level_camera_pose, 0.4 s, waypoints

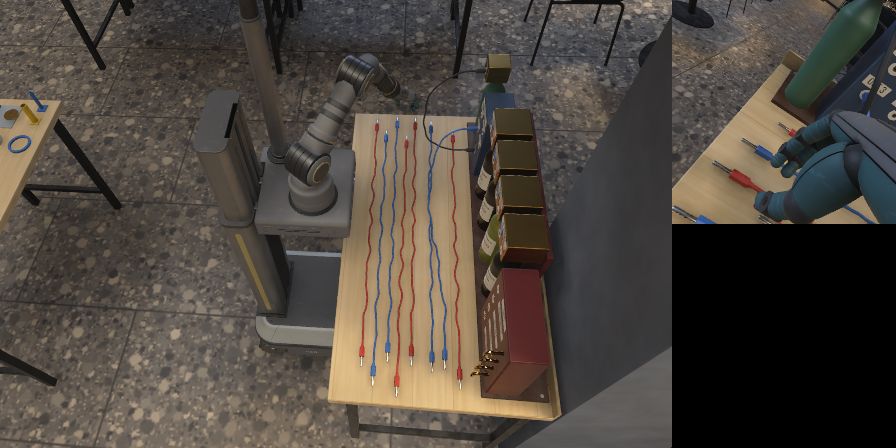R 174 1350 1313, 1 97 23, 98 3 -18, 24, tips 12 21 105, 17 57 106, 3 58 106. Base. Camera 1476, -5 85 52, 100 5 0
R543838578501597523598503482024t500500500i500500500m500500500 B500500500

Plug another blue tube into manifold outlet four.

R560848578500599517600500497024t500501500m500501500
